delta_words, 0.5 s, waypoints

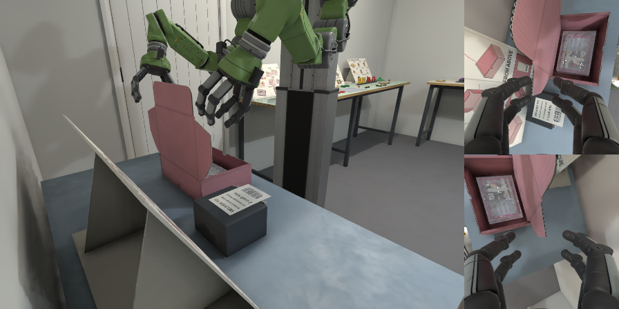R -255 133 837, -8 88 -46, -88 -28 -38, 76, tips 18 -50 147, 18 42 147, -18 42 147, -18 -45 147. L -38 129 568, -50 86 10, 64 29 71, 34, tips 18 25 147, 18 -25 147, -18 -25 147, -18 25 147. Base. Camera 1169, -1 36 93, 100 2 0

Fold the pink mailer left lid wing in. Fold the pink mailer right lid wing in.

R left 5 up 12 near 24 tipnear 1 ccw 6 tipleft 2 close 31t500519500i500484500m500484500r500516500 L left 12 up 6 near 27 tipnear 3 cw 2 tipright 1 open 1t500501500i500500500m500500500r500500500 B501500500
